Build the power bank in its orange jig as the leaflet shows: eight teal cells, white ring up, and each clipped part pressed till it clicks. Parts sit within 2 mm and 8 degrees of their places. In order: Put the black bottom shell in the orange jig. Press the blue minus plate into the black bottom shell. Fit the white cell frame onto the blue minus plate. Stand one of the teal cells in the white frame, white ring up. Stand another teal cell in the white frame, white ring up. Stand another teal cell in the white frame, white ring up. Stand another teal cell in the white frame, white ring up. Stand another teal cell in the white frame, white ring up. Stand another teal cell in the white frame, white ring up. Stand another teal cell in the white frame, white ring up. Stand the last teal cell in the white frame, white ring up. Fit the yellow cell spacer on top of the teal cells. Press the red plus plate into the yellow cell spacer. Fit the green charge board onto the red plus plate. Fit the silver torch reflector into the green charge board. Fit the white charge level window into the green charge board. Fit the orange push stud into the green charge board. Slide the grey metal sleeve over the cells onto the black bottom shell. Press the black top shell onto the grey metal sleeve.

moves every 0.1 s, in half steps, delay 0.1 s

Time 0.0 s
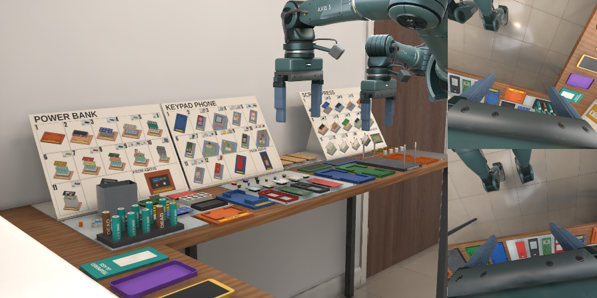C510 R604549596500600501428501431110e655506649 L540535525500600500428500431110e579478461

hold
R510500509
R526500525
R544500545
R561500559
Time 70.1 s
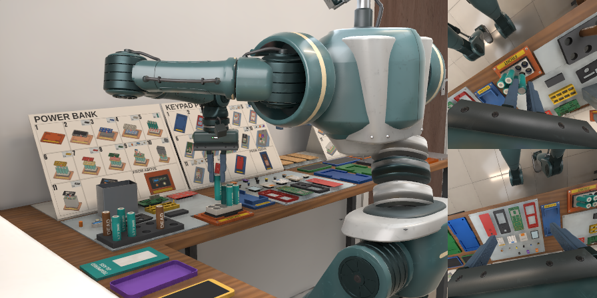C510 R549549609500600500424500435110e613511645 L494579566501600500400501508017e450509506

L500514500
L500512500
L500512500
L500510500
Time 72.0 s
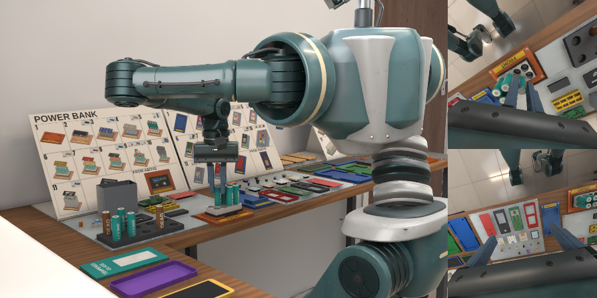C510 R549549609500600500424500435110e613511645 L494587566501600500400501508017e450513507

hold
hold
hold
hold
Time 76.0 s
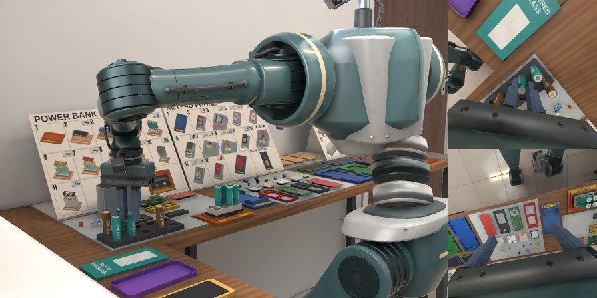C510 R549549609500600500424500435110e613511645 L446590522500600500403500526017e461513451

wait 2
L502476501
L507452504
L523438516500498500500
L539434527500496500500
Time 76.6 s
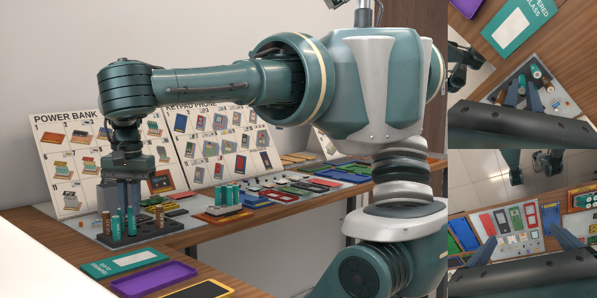C510 R549549609500600500424500435110e613511645 L447583523500600500403500525017e461512450

L546440531500494500500
L548454531500494500500
Re501500498 L551472536501494498500e484486531
L556490539501494498500e482486539
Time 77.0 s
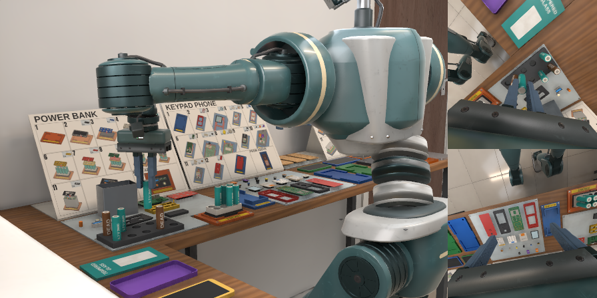C510 R549549609500600500424500435110e613511645 L457571529500600500402500521017e458510455

L565504544500494500500e476488554
L574514550500494500500e472490567
L582520557501492498500
L588524558501492498500
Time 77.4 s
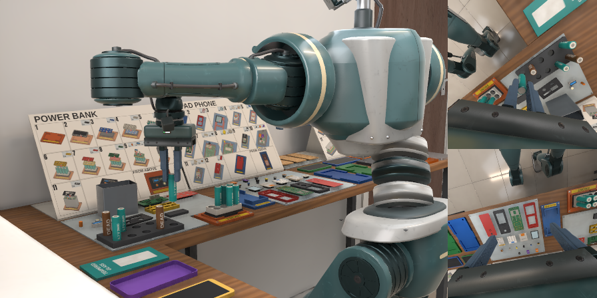C510 R549549609500600500424500435110e612512645 L472572540500600500401500516017e452508471

L590526561500492500500
L586524560502492501500
L571520554502492499500e497500598
Re502496501 L554514547
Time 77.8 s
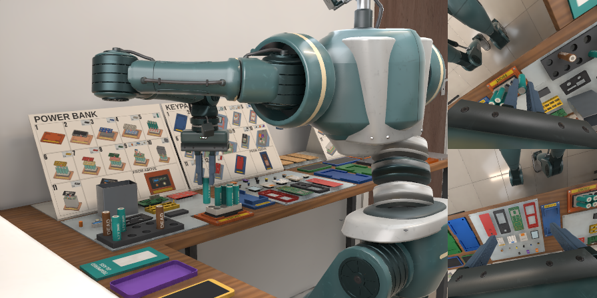C510 R549549609500600500424500435110e612512645 L492578553500600500401500510017e449508495

L530506543501498498500
L511502536
L503502521
hold
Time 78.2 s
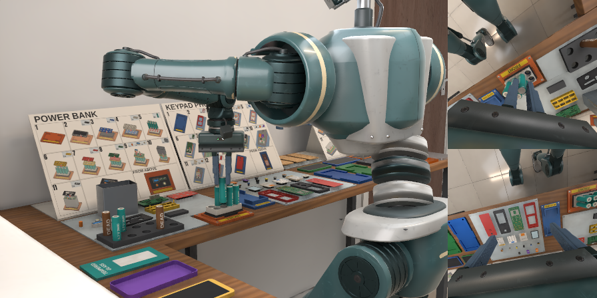C510 R549549609500600500424500435110e612511645 L498579562501600500400501509017e450508505

hold
hold
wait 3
L500504500
L499510502
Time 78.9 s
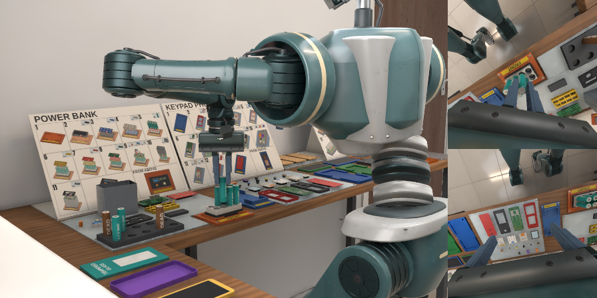C510 R549549609500600500424500435110e613511645 L497580562501600500400501509017e450508505

L499514502
L500514500
L501512498
L500512500
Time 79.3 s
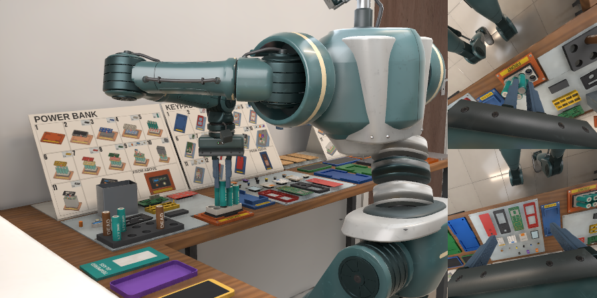C510 R549549609500600500424500435110e613511645 L497583562501600500400501509017e450510506

hold
L500502500
hold
hold
L500508500
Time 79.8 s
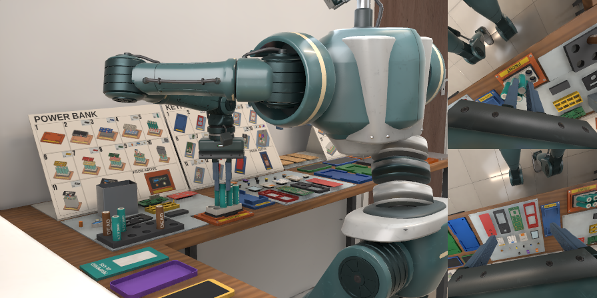C510 R549549609500600500424500435110e613511645 L497584562501600500400501509017e450510506

L500516500
L500516500
L500510500
L500506500
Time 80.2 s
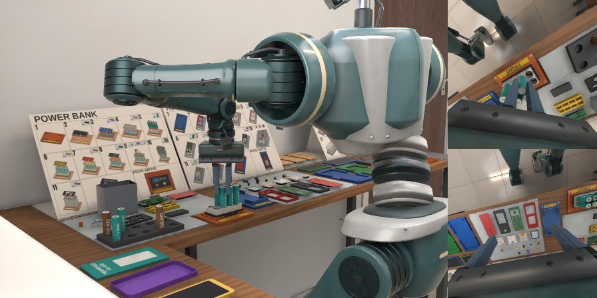C510 R549549609500600500424500435110e613511645 L497587562501600500400501509017e450512506

L500502500
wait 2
L500502500500500500510
L500502500500500500505
hold
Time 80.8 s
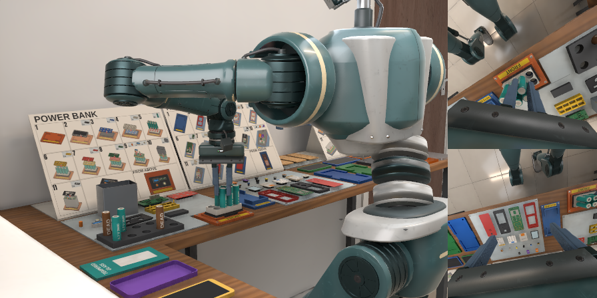C510 R549549609500600500424500435110e613511645 L498587562501600500400501509022e450512506

hold
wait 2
L498478499
L493458496
L475460485500502500500
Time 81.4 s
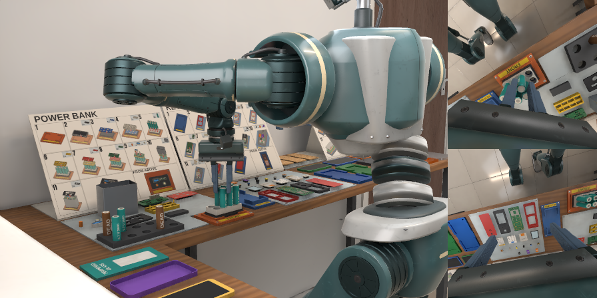C510 R549549609500600500424500435110e613511645 L497582562501600500400501509022e450510505

L453474473500504500500
L431490463500506500500
L417502456500508500500
L411506452500508500500
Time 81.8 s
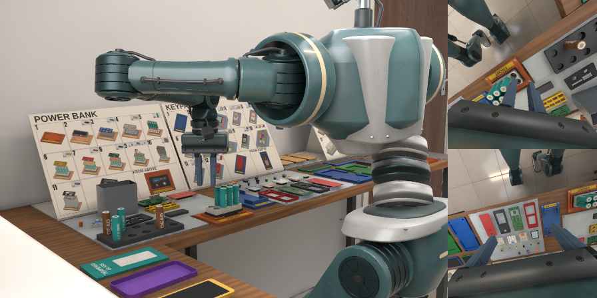C510 R549549609500600500424500435110e613511645 L482579554501600500401501513022e449509488

L410506450499508502503
L410506450498508501500
L409508452498506499500
L409508454500506500500
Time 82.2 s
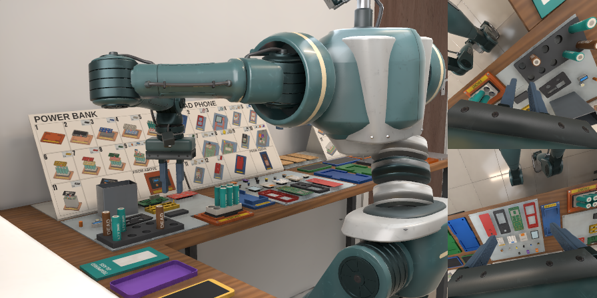C510 R549549609500600500424500435110e613511645 L462581543501600500402501519025e452511470

L411506452499508502500
L417504454499508502500
L424504459499508502500
L442506470
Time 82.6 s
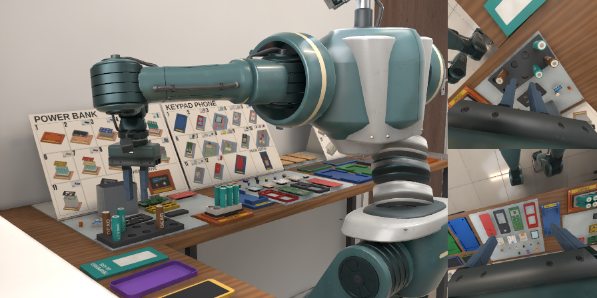C510 R549549609500600500424500435110e613511645 L443582533501600500403501524025e456512460

L462506480500502500500
L482502491500502500500
hold
L500500500
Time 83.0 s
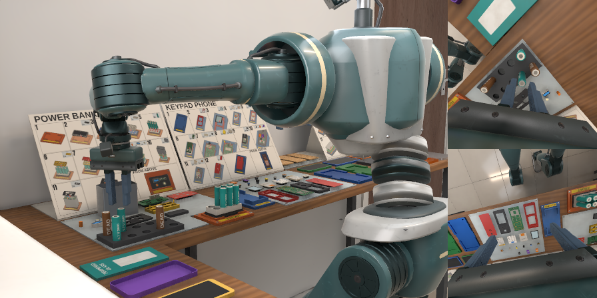C510 R549549609500600500424500435110e613511645 L438583530501600500403501526025e457512459

hold
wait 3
L500516500
L500530500
L500532500
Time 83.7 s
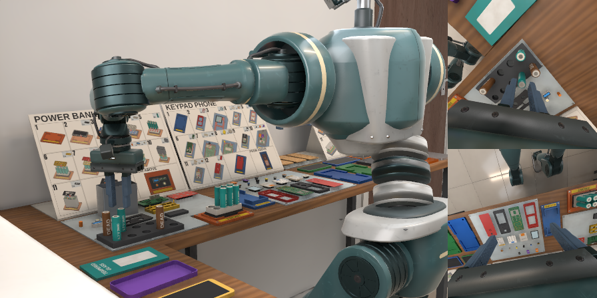C510 R549549609500600500424500435110e613511645 L438587530501600500403501526025e456513459

L500526500
Re499500502 L500516500e497494505
hold
hold
